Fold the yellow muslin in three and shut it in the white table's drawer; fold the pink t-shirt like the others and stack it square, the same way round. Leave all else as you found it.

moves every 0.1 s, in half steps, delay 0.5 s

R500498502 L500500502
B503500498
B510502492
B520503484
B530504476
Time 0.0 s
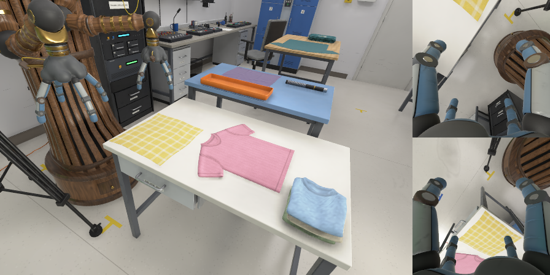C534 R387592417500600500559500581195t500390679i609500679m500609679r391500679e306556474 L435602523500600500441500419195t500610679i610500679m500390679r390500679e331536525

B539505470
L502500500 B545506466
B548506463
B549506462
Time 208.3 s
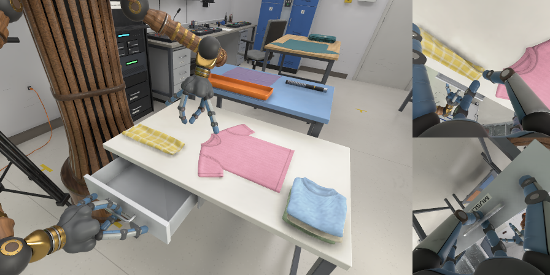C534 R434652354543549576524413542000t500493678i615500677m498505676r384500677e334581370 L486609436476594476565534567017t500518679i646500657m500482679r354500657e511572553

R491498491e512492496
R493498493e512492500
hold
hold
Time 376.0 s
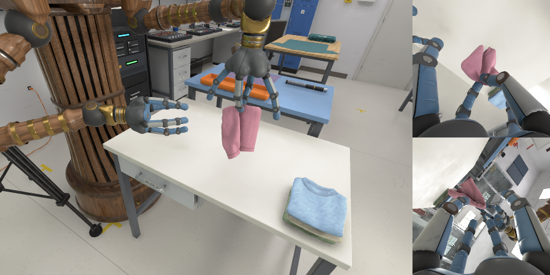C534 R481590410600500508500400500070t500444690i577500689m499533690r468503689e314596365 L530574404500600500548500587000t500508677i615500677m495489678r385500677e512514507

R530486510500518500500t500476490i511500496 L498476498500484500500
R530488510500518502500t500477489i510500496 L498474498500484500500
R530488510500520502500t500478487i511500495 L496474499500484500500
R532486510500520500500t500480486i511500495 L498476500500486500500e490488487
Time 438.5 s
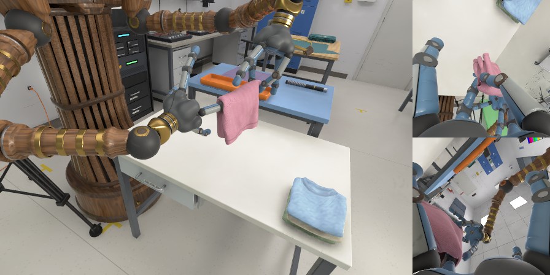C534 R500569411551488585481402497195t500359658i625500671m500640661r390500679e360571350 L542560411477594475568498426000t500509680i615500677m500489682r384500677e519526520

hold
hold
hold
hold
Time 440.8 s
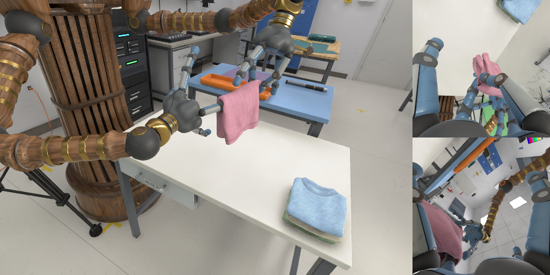C534 R500569411551488585480402497195t500359658i625500671m500640661r390500679e360586356 L542561411477594475568498426000t500509680i615500677m500489682r384500677e519526520

R487504494 L498494502
R485508492 L498494502
R483508490 L498492502
R478508489 L498492502
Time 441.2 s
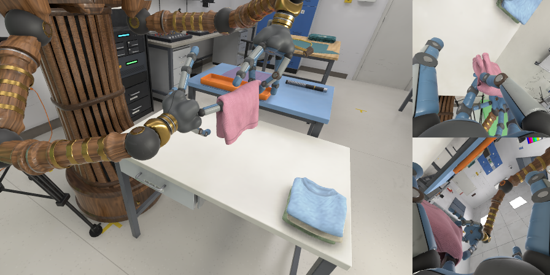C534 R500569411551488585480402497195t500359658i625500671m500640661r390500679e362596362 L542561411477594475568498426000t500509680i615500677m500489682r384500677e519526520

R476510487 L498494502
R474510485 L498494502
R474508485 L498494502
R474508483 L498492502
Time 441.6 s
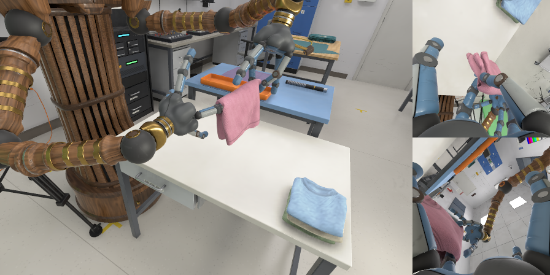C534 R498571409551487585480402497195t500359658i625500671m500640661r390500679e360597363 L542560411477594475568498426000t500509680i615500677m500489682r384500677e519526520

R472508486 L500492502
R470506484 L500494502
R469506480 L499494504
R467506478 L499494504
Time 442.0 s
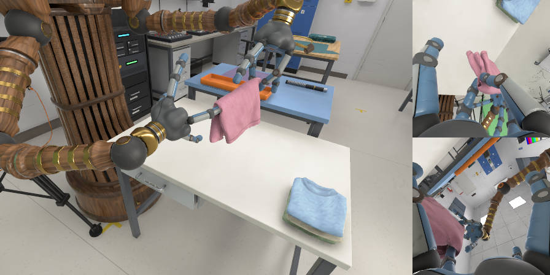C534 R492574406551487585480402497195t500359658i625500671m500640661r390500679e355599363 L542559411477594475568498426000t500509680i615500677m500489682r384500677e519525520

R465506479 L498494502
R465504479
R469504480
R472504484498498502500
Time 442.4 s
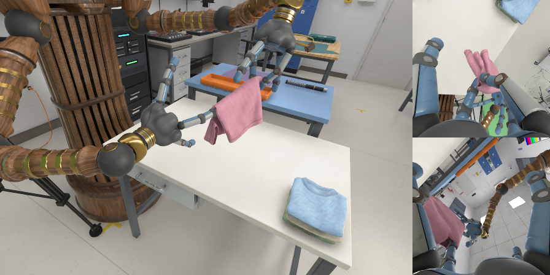C534 R486576402551487585480402497195t500359658i625500671m500640661r390500679e349600363 L542557411477594475568498426000t500509680i615500677m500489682r384500677e519524519

R476504489496498503500
R479502493489500508500
R481500496480502515500
R483498496472502518500
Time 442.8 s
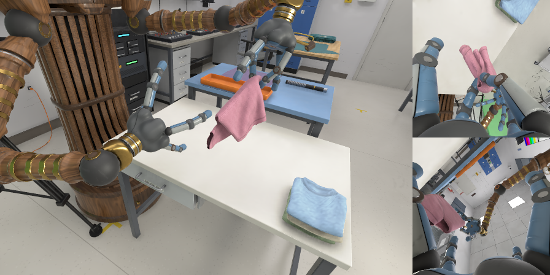C534 R479577396551487585480402497195t500359658i625500671m500640661r390500679e343601364 L542557411477594475568498426000t500509680i615500677m500489682r384500677e519524519

R484498498470502518500
R484498498472500520500e487430465
R486498498472502520500
R486498500470502520500
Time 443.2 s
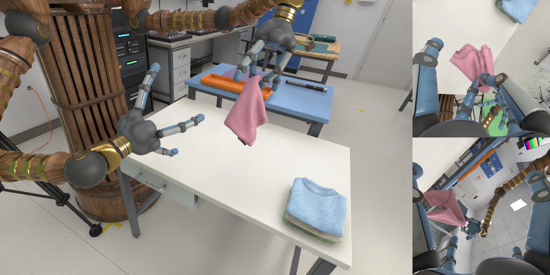C534 R473579393552495585485401503195t500359658i625500671m500640661r390500679e338599362 L542557411477594475568498426000t500509680i615500677m500489682r384500677e519524519

R486498500470500520500
R486498500470502518500
R488498502470502518500
R488496502472502520500
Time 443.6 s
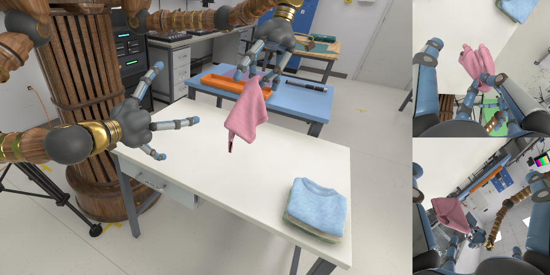C534 R470580392552520583500403524195t500359658i625500671m500640661r390500679e333584354 L542557411477594475568498426000t500509680i615500677m500489682r384500677e519524519

R488496502472502520500
R488498502472502520500
R490498503470500520500
R490498503470500520500e527414494
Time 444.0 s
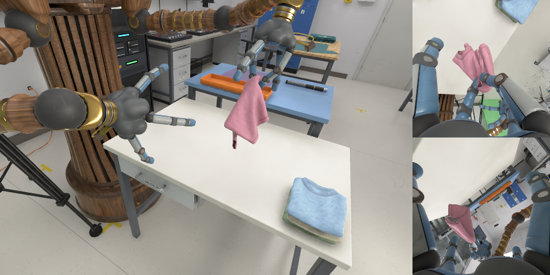C534 R467581391548545575514412545195t500359658i625500671m500640661r390500679e330565348 L542557411477594475568498426000t500509680i615500677m500489682r384500677e519524519

R490498503472502520500e528420498
R492498503472502520500e534420501
R493498505470502520500 L499498504498500500500
R493498507470502520500
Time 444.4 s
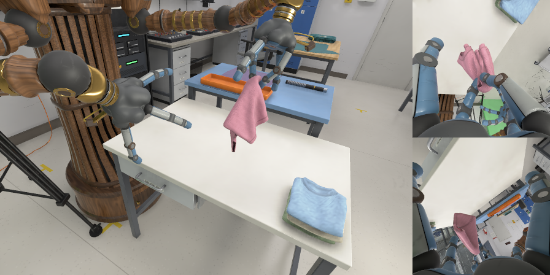C534 R464581391541567562527426562195t500359658i625500671m500640661r390500679e331545344 L542557411477594475568498426000t500509680i615500677m500489682r384500677e519524519

R495498505472500520500e552434511
R495498505472500520500e556446513
R495498505470502520500
R497498506472502518500
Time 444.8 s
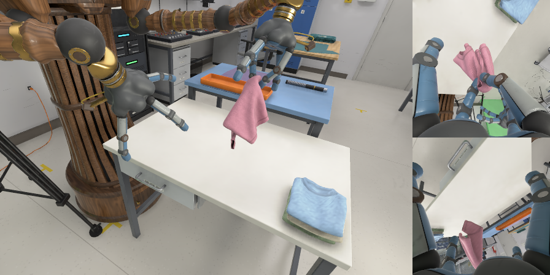C534 R462582390530584545538446575195t500359658i625500671m500640661r390500679e336525344 L542557411477594475568498426000t500509680i615500677m500489682r384500677e519524519

R499498506474502518500
R499498506476500515500e559470516
R499496504480500513500e551500507
R499498504485502510500e543506504
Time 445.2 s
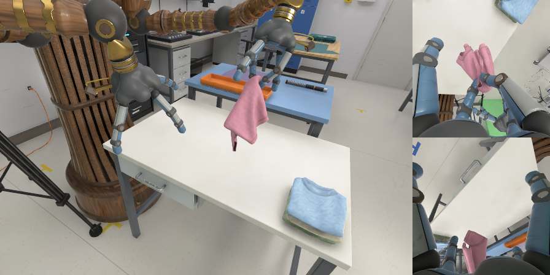C534 R460583390517595525545470584195t500359658i625500671m500640661r390500679e346509346 L542557411476594475568497426000t500509680i615500677m500489682r384500677e519524520

R499498504491500507500
R498498502495500505500
L498498502
hold
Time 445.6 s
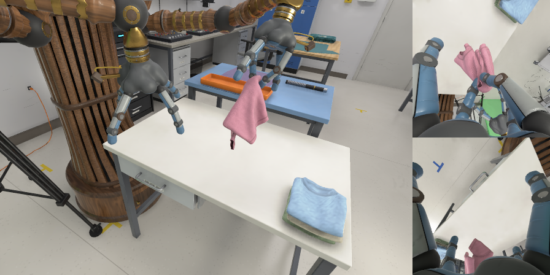C534 R460583390505600507548492587195t500359658i625500671m500640661r390500679e357497351 L542557411476594475568497426000t500509680i615500677m500489682r384500677e519524520

hold
hold
Rt500504504i504500498m500496503r494500498
Rt500514512i509500495m500486510r482500492
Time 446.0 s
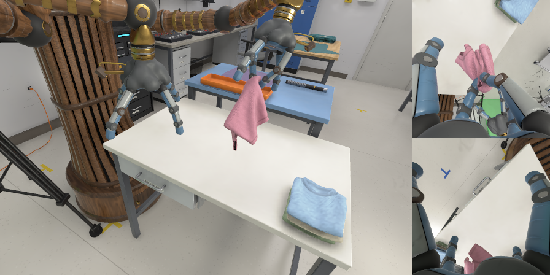C534 R459583390500600500549500587195t500359658i625500671m500640661r390500679e363496352 L542557411476594475568497426000t500509680i615500677m500489682r384500677e519524520

Rt500524517i516500490m500476515r480500490
Rt500526516i512500492m500475515r477500486
Ri512500491m500482509r484500489
Ri506500496r486500490
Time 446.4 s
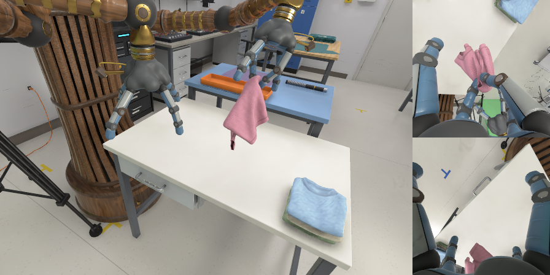C534 R459583390500600500549500587195t500359658i625500671m500640661r390500679e363496352 L542557411476594475568497426000t500509680i615500677m500489682r384500677e519524520

Ri504500497r491500493
Ri501500499
hold
Ri504500497
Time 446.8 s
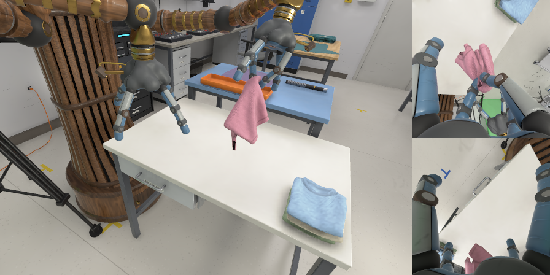C534 R459583390500600500549500587195t500386677i640500662m500616676r365500666e363496352 L542557411476594475568497426000t500509680i615500677m500489682r384500677e519524520

Rt500504500i504500497m500495501 L496498503
R496498503t500509500m500490501 L488500500
R490498503t500511500m500488500 L477504495502500500500
R484496504t500510500m500489500 L462510489e497502492
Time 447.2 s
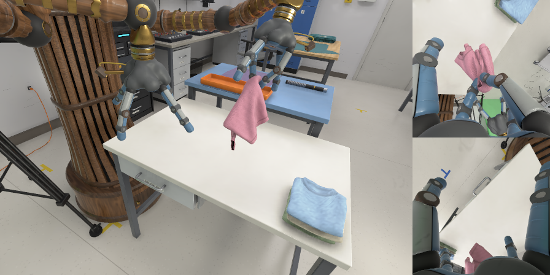C534 R459583390500600500549500587195t500390679i643500660m500610678r354500658e363496352 L542557411476594475568497426000t500509680i615500677m500489682r384500677e519524520

R480494503t500507499m500490499 L450514487502500500500
R478494503t500505500m500489500 L444518487504500497500
R480496505t500505500m500489500 L444522489504500497500
R480496505t500507500m500488500 L450526491504500499500
